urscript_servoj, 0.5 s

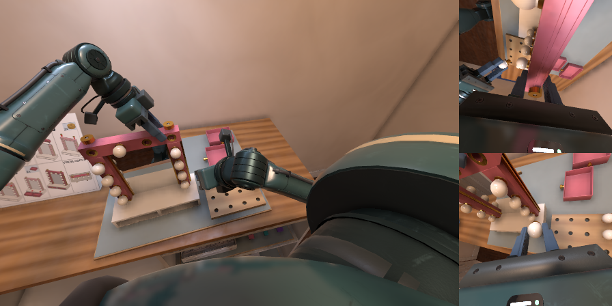R joints 8 39 -28 143 14 -87 -125, 402 -177 203, 71 12 -70, -2 -98 -19, 28. L joints 82 -7 -62 47 85 -91 125, 532 -119 298, -12 -41 -90, 96 -29 0, 31. Torso joints 433. Base. Head -35 44. Camera 95 -46 605, 59 -41 -69, -57 -82 0
servoj([0.1365, 0.6882, -0.4867, 2.5010, 0.2458, -1.5112, -2.1753]) # right
rq_move(191) # right
servoj([1.4341, -0.1231, -1.0838, 0.8257, 1.4860, -1.5878, 2.1829]) # left
rq_move(183) # left
set_torso([0.433])
set_base([0.000, 0.000, 0.0000])
set_head([-0.6110, 0.7690])

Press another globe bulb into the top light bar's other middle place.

servoj([0.2793, 0.4238, -0.8763, 2.3256, -0.5890, -1.2442, -2.1812]) # right
rq_move(255) # right
servoj([1.4125, -0.1278, -1.0955, 0.8244, 1.4776, -1.5716, 2.1800]) # left
rq_move(255) # left
set_base([0.000, 0.000, 0.0001])
